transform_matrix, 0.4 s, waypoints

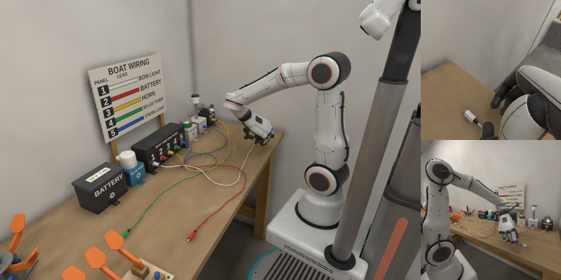R 455 -200 860, 28 -28 -92, -85 -52 -10, 16, tips 24 40 155, 24 93 157, 9 62 105, -14 57 94, -31 55 84. Base. Camera -109 814 1459, 58 -67 -46, -77 -64 -3
matrix: 0.450 -0.849 0.279 0.455 -0.806 -0.520 -0.283 -0.200 0.385 -0.097 -0.918 0.860; gripper: 0.016; thumb: 0.024 0.040 0.155; index: 0.024 0.093 0.157; middle: 0.009 0.062 0.105; ring: -0.014 0.057 0.094; little: -0.031 0.055 0.084
base: 0.000 0.000 0.000

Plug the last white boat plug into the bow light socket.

matrix: 0.454 -0.847 0.275 0.472 -0.804 -0.523 -0.283 -0.228 0.384 -0.092 -0.919 0.853; gripper: 0.015; middle: 0.009 0.062 0.106; ring: -0.014 0.057 0.093; little: -0.030 0.055 0.085
